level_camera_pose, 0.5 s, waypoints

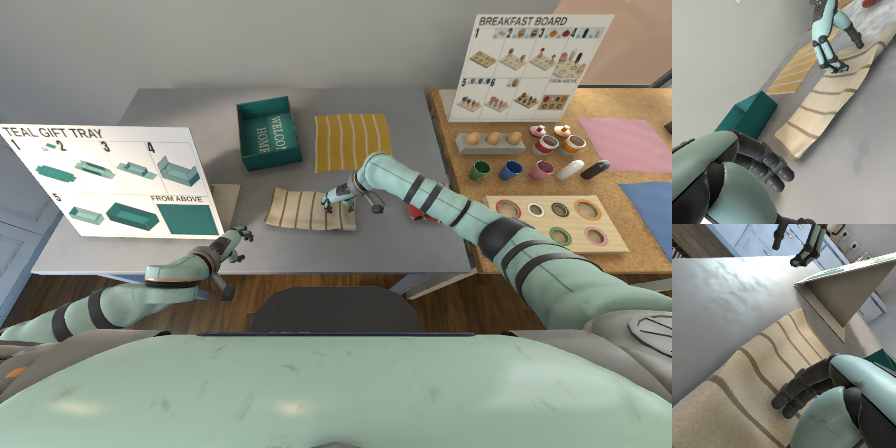R 4 590 330, -2 100 1, -100 -2 4, 47, tips 12 0 104, 18 59 105, 4 61 105. L -233 546 194, 5 98 17, -26 18 -95, 36, tips 13 -15 104, 18 -64 105, 3 -64 105. Base. Head 0 60. Camera 1403, 0 90 43, 100 0 0
R501648333498600501400498504047t500500500i500500500m500500500 L442637298505598517474518405036t500500500i500500500m500500500 B500500500 E500500

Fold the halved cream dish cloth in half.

R499649333497600500400497504024t501503500i500490500m500490500 L442637299505598517474518405036
